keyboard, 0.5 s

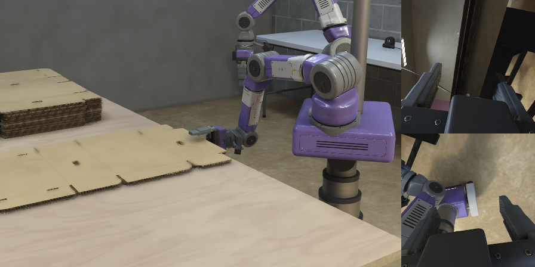R 162 466 2158, 0 100 0, 26 0 97, 94. L -33 644 1919, -86 0 -50, 0 100 0, 80. Camera 637, 0 30 95, 100 1 0

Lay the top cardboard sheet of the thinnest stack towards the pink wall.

L> a4 f1 s3
